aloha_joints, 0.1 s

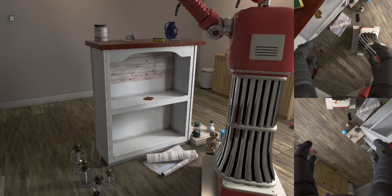R joints 155 2 -112 62 146 -102 -34, 470 27 1183, 0 0 -100, 0 100 0, 126, tips 18 -74 147, 18 74 147, -18 74 147, -18 -74 147. L joints 36 135 0 112 -40 99 -74, 302 427 1123, 1 0 -100, 0 -100 0, 124, tips 18 70 147, 18 -70 147, -18 -70 147, -18 70 147. Torso joints 278. Camera -1359 294 1082, 92 22 -32, 24 -97 1
[0.629, 2.356, 0.000, 1.948, -0.706, 1.726, -1.300, 0.99, 0.018, 0.070, 0.147, 0.018, -0.070, 0.147, -0.018, -0.070, 0.147, -0.018, 0.070, 0.147, 2.710, 0.026, -1.946, 1.088, 2.552, -1.782, -0.592, 1.00, 0.018, -0.074, 0.147, 0.018, 0.074, 0.147, -0.018, 0.074, 0.147, -0.018, -0.074, 0.147, 0.278]

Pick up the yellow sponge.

[0.627, 2.295, -0.049, 1.901, -0.803, 1.699, -1.344, 0.86, 0.018, 0.063, 0.149, 0.018, -0.059, 0.150, -0.018, -0.059, 0.150, -0.018, 0.059, 0.150, 2.710, 0.025, -1.946, 1.086, 2.552, -1.783, -0.592, 1.00, 0.018, -0.074, 0.147, 0.018, 0.074, 0.147, -0.018, 0.074, 0.147, -0.018, -0.074, 0.147, 0.278]
